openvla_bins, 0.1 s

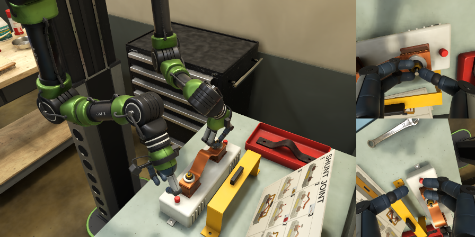R -36 188 771, 3 78 62, -56 -50 66, 23, tips 0 -21 130, 12 20 131, -12 20 131. L 139 89 998, 3 78 62, 78 -41 47, 6, tips 0 13 127, 12 -11 131, -12 -8 131. Base. Camera 1683, -2 -78 -62

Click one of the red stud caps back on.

128 128 128 128 128 128 48 128 128 128 128 128 128 128 128 128 131 128 131 128 128 128 0 128 128 128 128 129 127 128 128 128 128 128 128
